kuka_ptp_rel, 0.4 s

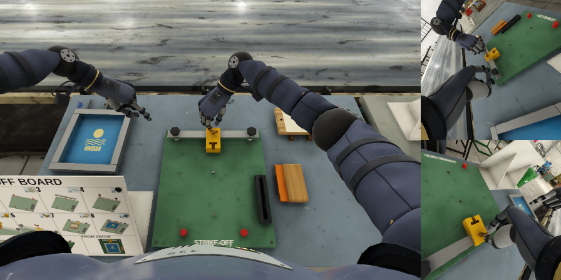R joints 58 8 -66 52 92 -85 -93, 526 5 107, 0 0 -100, -62 78 0, 5, tips 15 33 125, 16 60 126, 6 44 74, -10 40 66, -22 39 60. L joints 86 57 -111 84 131 -54 -81, 515 275 166, -1 1 -100, -4 100 1, 0, tips 33 -78 94, 29 -110 121, 5 -40 64, -10 -38 59, -22 -38 55. Torso joints 861. Base. Head 2 60. Camera 118 2 705, 50 2 -87, 3 -100 0

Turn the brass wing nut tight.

R: PTP_REL {A1 0.11, A2 -0.28, A3 0.02, A4 -0.76, A5 0.07, A6 -0.08, A7 -0.43}
R: GRIP(4.8)
L: PTP_REL {A1 -2.61, A2 -2.81, A3 1.57, A4 -5.28, A5 2.15, A6 -2.01, A7 -4.65}
